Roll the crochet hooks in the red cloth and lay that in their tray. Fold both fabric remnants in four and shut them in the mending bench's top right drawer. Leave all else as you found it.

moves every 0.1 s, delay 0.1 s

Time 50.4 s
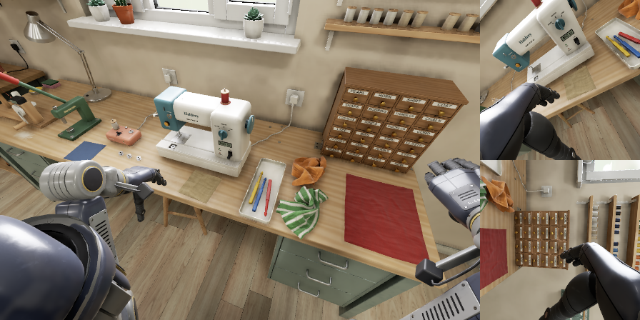C545 R604586310572561532475480595096t515488623i521606624m504606625r487607622l472604602e557629254 L440622336500600500478500402096t515512623i521394624m504394625r487393622l472396602e435633269 E522545

R493487505504503501500e523496500
R493489505504503501500e523496499
R493491504503503501500e524496498
R492494505502502501500e524495497
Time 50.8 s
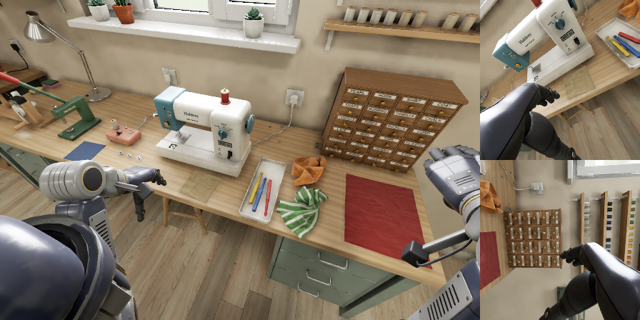C546 R601583309572561533479474594096t515488623i521606624m504606625r487607622l472604602e568630250 L440625331500600500479500402096t515512623i521394624m504394625r487393622l472396602e436636264 E522545

R490496507502500501500e524494496
R487499511501497502500e525493495
R482503514500494502500e526492495
R476507517498489503500e528490495
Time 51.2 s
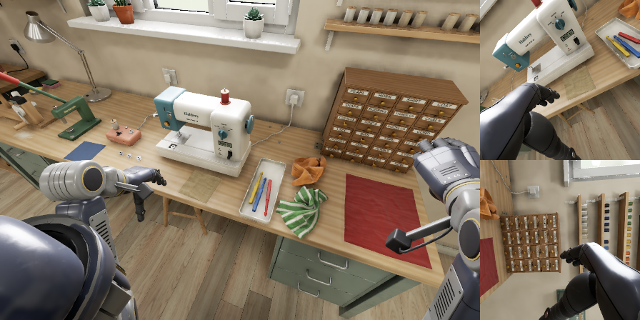C546 R596582313571562535478472594096t515488623i521606624m504606625r487607622l472604602e578628249 L440625331500600500479500402096t515512623i521394624m504394625r487393622l472396602e436636264 E522545

R471513519495485505500e529488494
R469518517493483507500e528487493
R470521512491484508500e525488493
R473523506490485509500e523488492
